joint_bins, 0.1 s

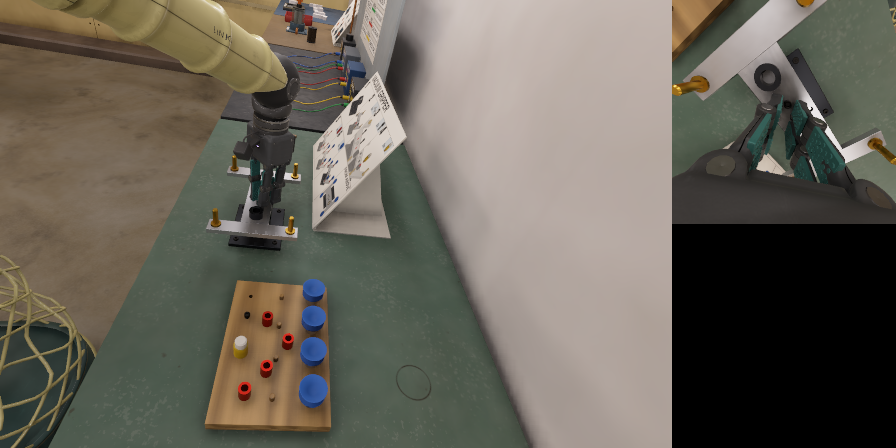R joints 130 11 44 91 -45 -62 17, 773 27 957, -1 0 -100, -55 83 1, 16. Torso joints 537. Camera 762 -584 1390, 21 75 -62, 98 -13 17

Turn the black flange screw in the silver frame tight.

124 132 136 129 120 123 89 36 127
